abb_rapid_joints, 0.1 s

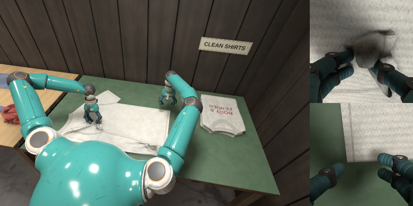R joints 126 46 -101 57 114 -82 -63, 655 -161 879, -1 0 -100, -12 99 1, 44, tips 0 -31 145, 12 30 147, -12 30 147. L joints 137 84 -120 119 -69 69 -32, 405 268 831, -19 -2 -98, 11 -99 -1, 20, tips 0 19 145, 12 -18 147, -12 -18 146. Torso joints 374. Base. Camera -145 -250 1652, 71 16 -69, 26 -96 5
T_ROB_R: MoveAbsJ [126.4,45.7,-100.7,56.6,113.8,-81.6,-62.7], vmax, fine, tool0;
T_ROB_R: g_MoveTo 44.4;
T_ROB_R: Set_thumb [0.0,-31.4,145.5];
T_ROB_R: Set_index [11.5,29.9,146.7];
T_ROB_R: Set_middle [-11.5,30.2,146.5];
T_ROB_L: MoveAbsJ [136.8,83.6,-120.4,119.3,-69.3,69.2,-32.3], vmax, fine, tool0;
T_ROB_L: g_MoveTo 19.5;
T_ROB_L: Set_thumb [0.0,18.8,145.4];
T_ROB_L: Set_index [11.5,-17.8,146.6];
T_ROB_L: Set_middle [-11.5,-17.8,146.4];
Set_torso [374.1];
Set_base [0.0,0.0,0.0];

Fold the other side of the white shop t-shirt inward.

T_ROB_R: g_MoveTo 43.9;
T_ROB_R: Set_thumb [0.0,-31.7,145.6];
T_ROB_R: Set_index [11.5,29.5,146.6];
T_ROB_R: Set_middle [-11.5,30.2,146.6];
T_ROB_L: MoveAbsJ [135.5,81.5,-119.6,114.0,-65.0,71.8,-36.6], vmax, fine, tool0;
T_ROB_L: g_MoveTo 19.9;
T_ROB_L: Set_thumb [0.0,19.0,145.5];
T_ROB_L: Set_index [11.5,-18.1,146.7];
T_ROB_L: Set_middle [-11.5,-18.2,146.5];
Set_base [0.1,0.0,0.0];
